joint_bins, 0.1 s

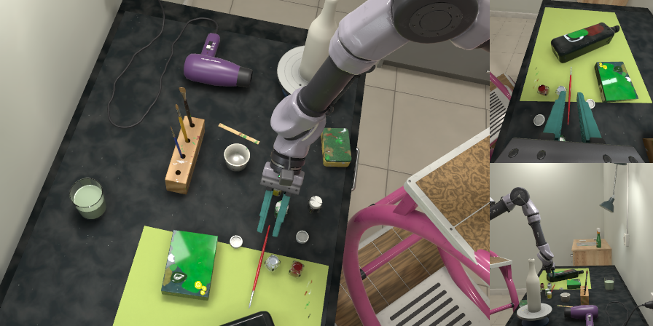R joints -54 55 -2 111 -81 -49 -146, 428 431 108, -43 50 -75, 75 66 0, 22. Camera 136 761 1190, 37 -30 -88, -55 -83 6

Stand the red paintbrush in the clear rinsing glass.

129 134 129 125 131 129 121 69
